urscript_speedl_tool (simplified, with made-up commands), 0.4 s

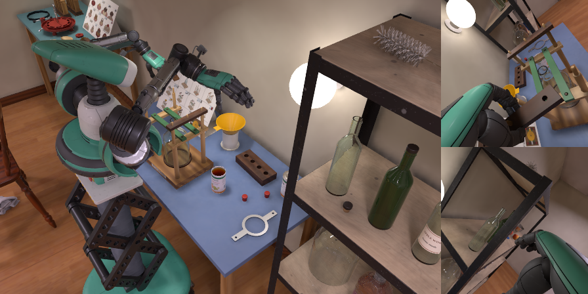R 48 666 958, 43 88 -21, 79 -48 -39, 96, tips 15 -12 123, 21 106 124, 4 106 125, -13 107 122, -28 104 102. L -285 937 1542, 8 99 8, -85 3 53, 27, tips 15 -27 124, 23 -69 125, 6 -69 125, -10 -43 56, -22 -42 50. Base. Camera 2045, 0 66 75, 100 -1 0

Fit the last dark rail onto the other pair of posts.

right: speedl(in_tool([0.000, 0.000, 0.000, 0.00, 0.00, 0.00]), a=5)
right: rq_move(0)
right: set_thumb([0.000, 0.000, 0.000])
right: set_index([0.000, 0.000, 0.000])
right: set_middle([0.000, 0.000, 0.000])
right: set_ring([0.000, 0.000, 0.000])
right: set_little([0.000, 0.000, 0.000])
left: speedl(in_tool([0.135, -0.098, -0.056, 0.05, 0.05, 0.55]), a=5)
left: rq_move(221)
left: set_thumb([-0.004, 0.003, -0.001])
left: set_index([0.000, 0.000, 0.000])
left: set_middle([0.000, 0.000, 0.000])
left: set_ring([0.000, 0.000, 0.000])
left: set_little([0.000, 0.000, 0.000])
set_base([0.000, 0.000, 0.000])
